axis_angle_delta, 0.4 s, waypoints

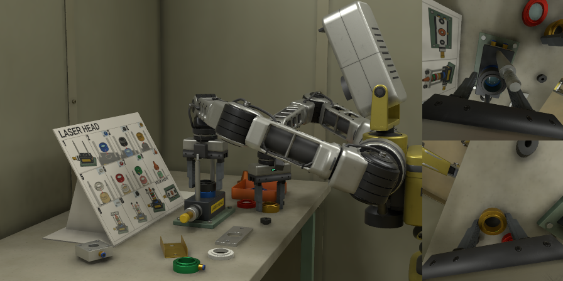R 349 -121 14, 0 0 -100, 72 70 0, 56. L 491 11 93, 0 0 -100, -100 1 0, 66. Base. Camera -50 1498 441, 33 -93 -14, -94 -33 0

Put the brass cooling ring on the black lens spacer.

right position: 0.0 0.0 0.2; gripper: 4.5
left position: 0.0 0.0 1.3; rotation: 0.98 -0.10 0.18 0.1
base: 0.0 0.0 0.0
